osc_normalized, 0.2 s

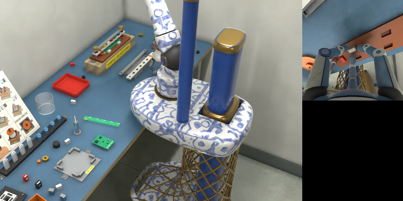R 242 -236 40, 0 4 -100, -86 -51 -2, 27, tips 0 -21 147, 18 11 146, -19 11 147. Base. Camera -530 1265 1275, 37 -67 -64, -87 -48 0

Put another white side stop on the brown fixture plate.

[0.105, 0.096, 0.166, -0.001, -0.002, 0.160, 0.61, 0.000, 0.000, 0.000, 0.000, 0.000, 0.000, 0.000, 0.000, 0.000, 0.000, 0.000, 0.000]
